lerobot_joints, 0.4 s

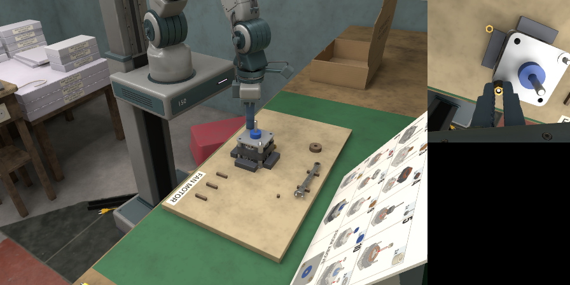R joints 13 24 1 126 -1 30 135, 449 -86 102, 0 -1 -100, 56 -83 1, 9. Torso joints 528. Camera 890 -704 545, -57 61 -55, 75 65 -5
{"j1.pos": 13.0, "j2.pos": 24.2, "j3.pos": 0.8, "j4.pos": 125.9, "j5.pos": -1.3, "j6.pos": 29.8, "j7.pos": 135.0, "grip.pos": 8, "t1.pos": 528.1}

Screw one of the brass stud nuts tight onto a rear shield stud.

{"j1.pos": 13.1, "j2.pos": 24.2, "j3.pos": 0.9, "j4.pos": 125.9, "j5.pos": -1.4, "j6.pos": 29.8, "j7.pos": 134.7, "grip.pos": 22, "t1.pos": 528.1}
